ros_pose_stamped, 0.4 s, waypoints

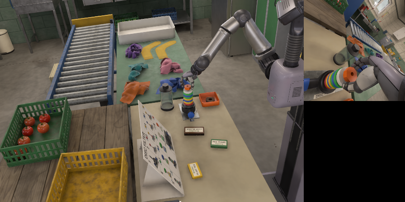R 494 -276 179, 0 0 -100, 72 -70 0, 46, tips 13 10 104, 20 68 105, 5 68 105, -8 33 55. Base. Camera 750 1170 1093, -2 -83 -56, -99 10 -10
pose: {position: {x: 0.4935, y: -0.2755, z: 0.1790}, orientation: {x: 0.921, y: 0.390, z: -0.001, w: 0.001}}
gripper: {position: 0.0455}
thumb: {thumb_x: 0.0132, thumb_y: 0.0100, thumb_z: 0.1042}
index: {index_x: 0.0197, index_y: 0.0680, index_z: 0.1051}
middle: {middle_x: 0.0051, middle_y: 0.0681, middle_z: 0.1046}
ring: {ring_x: -0.0082, ring_y: 0.0335, ring_z: 0.0553}
base: {forward: 0.0000, left: 0.0000, turn_left: 0.000}

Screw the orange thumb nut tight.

pose: {position: {x: 0.4925, y: -0.2733, z: 0.1783}, orientation: {x: 0.703, y: 0.711, z: -0.002, w: 0.000}}
gripper: {position: 0.0458}
thumb: {thumb_x: 0.0136, thumb_y: 0.0097, thumb_z: 0.1042}
index: {index_x: 0.0197, index_y: 0.0685, index_z: 0.1051}
middle: {middle_x: 0.0051, middle_y: 0.0682, middle_z: 0.1046}
ring: {ring_x: -0.0082, ring_y: 0.0335, ring_z: 0.0549}
base: {forward: 0.0001, left: -0.0001, turn_left: 0.000}
